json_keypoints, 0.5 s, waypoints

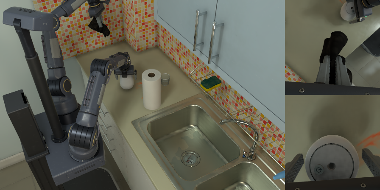R 496 281 69, 17 30 -94, 87 -50 0, 110. L 435 458 390, 12 -11 -99, -75 -66 -2, 9. Base. Camera -69 -1154 1339, 31 66 -68, 89 -46 -4
{"right": {"points": [475.5, 245.2, 181.3, 439.7, 313.6, 68.7, 552.4, 248.9, 68.7]}, "left": {"points": [421.1, 470.7, 508.6, 424.6, 448.0, 389.9, 446.3, 467.4, 390.4]}, "base": [0.0, 0.0, 0.000]}

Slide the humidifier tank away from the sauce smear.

{"right": {"points": [475.3, 245.0, 170.4, 439.6, 313.4, 57.9, 552.4, 248.7, 57.9]}, "left": {"points": [421.4, 470.9, 508.5, 426.2, 449.5, 389.9, 445.0, 466.2, 390.3]}, "base": [0.1, 0.1, 0.000]}
